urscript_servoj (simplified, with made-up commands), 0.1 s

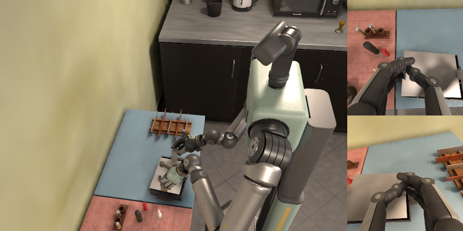R joints -3 20 -63 115 71 -45 89, 448 -91 959, 79 -4 -61, -8 -100 -4, 0, tips 0 -3 141, 23 -8 139, 0 12 148, -23 8 147. L joints 20 40 -67 121 8 -76 149, 474 111 966, 61 -2 -79, -9 -100 -5, 0, tips 0 8 144, 23 10 139, 0 -7 147, -23 -7 147. Torso joints 918. Base. Camera 233 845 2208, 15 -68 -72, -98 -17 -5
right: servoj([-0.0575, 0.3521, -1.1063, 2.0019, 1.2331, -0.7814, 1.5558])
right: rq_move(255)
right: set_thumb([0.000, -0.003, 0.141])
right: set_index([0.023, -0.008, 0.139])
right: set_middle([0.000, 0.012, 0.148])
right: set_ring([-0.023, 0.008, 0.147])
left: servoj([0.3446, 0.7060, -1.1668, 2.1120, 0.1474, -1.3350, 2.5949])
left: rq_move(255)
left: set_thumb([0.000, 0.008, 0.144])
left: set_index([0.023, 0.010, 0.139])
left: set_middle([0.000, -0.007, 0.147])
left: set_ring([-0.023, -0.007, 0.147])
set_torso([0.918])
set_base([0.000, 0.000, 0.0000])

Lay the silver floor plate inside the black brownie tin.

right: servoj([-0.0575, 0.3514, -1.1065, 2.0000, 1.2321, -0.7811, 1.5578])
right: rq_move(241)
right: set_thumb([0.000, -0.013, 0.142])
right: set_index([0.023, 0.003, 0.142])
right: set_middle([0.000, 0.016, 0.147])
right: set_ring([-0.023, 0.015, 0.146])
left: servoj([0.3299, 0.7009, -1.1481, 2.1138, 0.1418, -1.3341, 2.5955])
left: set_thumb([0.000, -0.017, 0.129])
left: set_index([0.023, 0.011, 0.138])
left: set_middle([0.000, 0.014, 0.136])
left: set_ring([-0.023, 0.016, 0.134])
set_base([0.000, 0.000, 0.0001])
